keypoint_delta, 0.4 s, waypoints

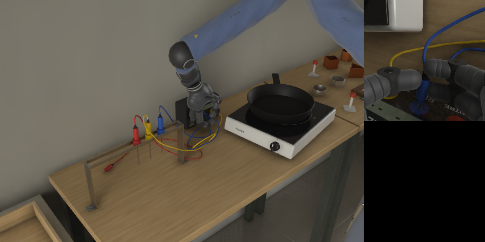R 101 831 1295, 34 91 22, -65 40 -64, 3, tips 0 -15 158, 15 8 160, -15 13 160. Base. Camera 1727, -1 54 84, 100 1 0

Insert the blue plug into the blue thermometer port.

R497499502498501497503497503t500514492i500488493m500487493 B500500500
